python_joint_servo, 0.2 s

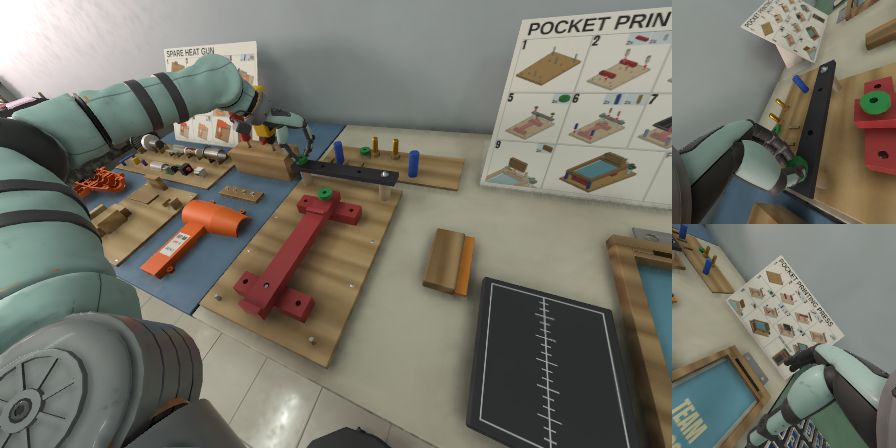R joints 108 91 -62 106 124 -89 51, 539 -273 1085, 0 0 -100, 94 34 0, 81, tips 13 -10 103, 18 89 104, 3 90 105. L joints 113 105 -103 90 141 -58 -15, 546 455 951, 1 -1 -100, -88 48 -1, 14, tips 22 -26 103, 18 -52 104, 5 -54 104. Torso joints 143. Base. Head 36 35. Camera 200 51 1252, 49 49 -72, 57 -81 -16
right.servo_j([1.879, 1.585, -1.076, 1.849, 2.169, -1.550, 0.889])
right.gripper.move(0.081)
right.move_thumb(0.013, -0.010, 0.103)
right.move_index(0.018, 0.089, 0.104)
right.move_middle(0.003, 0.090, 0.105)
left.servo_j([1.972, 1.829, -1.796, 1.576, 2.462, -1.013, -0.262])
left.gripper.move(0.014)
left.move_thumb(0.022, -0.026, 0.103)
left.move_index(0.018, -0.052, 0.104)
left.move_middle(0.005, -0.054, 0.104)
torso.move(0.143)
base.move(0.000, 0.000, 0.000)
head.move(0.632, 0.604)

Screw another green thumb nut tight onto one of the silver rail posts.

right.servo_j([1.882, 1.582, -1.076, 1.847, 2.170, -1.554, 0.892])
left.servo_j([1.960, 1.823, -1.803, 1.573, 2.473, -1.016, -0.287])
left.gripper.move(0.000)
left.move_thumb(0.017, -0.037, 0.100)
left.move_index(0.019, -0.048, 0.103)
left.move_middle(0.005, -0.050, 0.103)
